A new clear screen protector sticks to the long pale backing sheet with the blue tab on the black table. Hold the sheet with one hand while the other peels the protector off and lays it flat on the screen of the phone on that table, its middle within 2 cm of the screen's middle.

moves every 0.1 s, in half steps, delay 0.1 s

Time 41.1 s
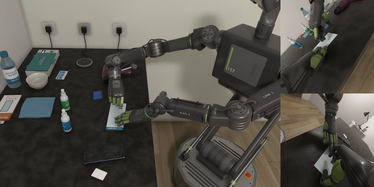C538 R479698481500600496518496402028t516517607i516577607m506543575r490540567l479539560e526656554 L503707450501600504593501464032t555396574i527357596m505342596r483354595l460378585e593646408

R494510501502502499500 Li500505507m500525523r500512513
R494512501 Lm499525524
R496512497 Li499505507m499526524r500513513
R496510493 Li499504505m499527525
R496510493 Li499505505r499512512
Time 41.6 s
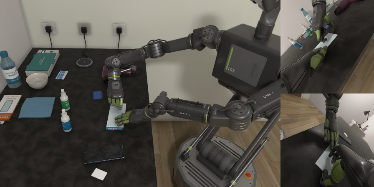C538 R479700481501600497518497402028t516517607i516577607m506543575r490540567l479539560e527657553 L503706450500600504593502464031t555396574i528357598m505343598r483355597l460378585e593646408

R496510493 Li499504504m499527524r499513512
R497510495 Li499503503
R497510495 Li499502502
R498502497 Lm500527523r500511511
Li500502501
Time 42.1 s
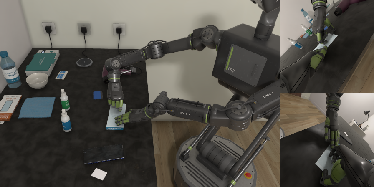C538 R478702481500600497517497402028t516517606i516577607m506543575r490540567l479539560e527657552 L503706450500600505593502463030t555396574i526359600m503344600r481356598l460378585e593646408

Li501501500r501511510
Li500501500m501527522r501510510
Li500501499m500526522
Lm500527522
Li500502499m500529523r501510509
